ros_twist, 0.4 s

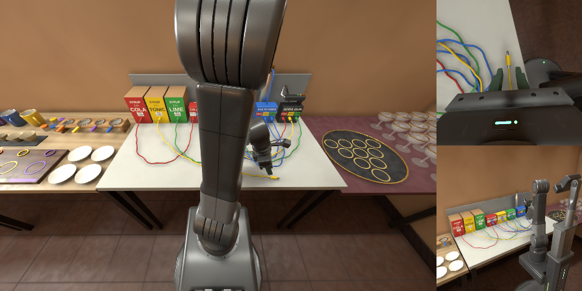R 281 -225 73, -8 -41 -91, -99 17 1, 27. Base. Head 0 46. Camera -89 -1 600, 70 0 -72, 0 -100 0

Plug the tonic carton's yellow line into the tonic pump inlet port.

twist: {linear: {x: -0.001, y: -0.028, z: -0.054}, angular: {x: -0.01, y: -0.01, z: 0.00}}
gripper: {position: 0.027}
cmd_vel: {linear: {x: 0.000, y: 0.000}, angular: {z: 0.000}}
head: {pan: 0.00, tilt: 0.00}
